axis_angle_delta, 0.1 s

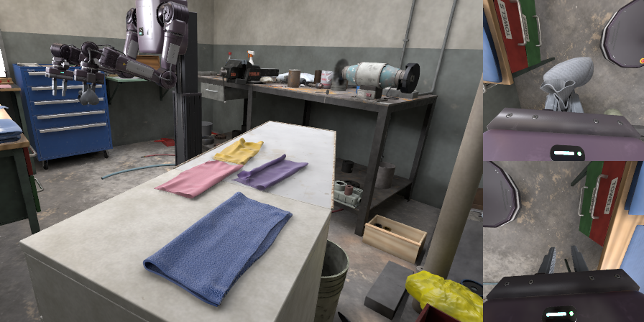R 549 -137 926, 18 1 -98, 97 17 18, 31. L 497 173 937, 17 0 -99, -98 8 -17, 17. Base. Camera 875 1624 1160, -63 -70 -34, -75 66 4

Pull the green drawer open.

right position: 1.7 1.2 -0.6; rotation: 0.44 -0.90 0.00 7.0; gripper: 3.4
left position: 0.2 -0.1 1.9; rotation: 0.02 -0.99 0.12 4.2; gripper: 1.4
base: 0.0 0.0 0.0
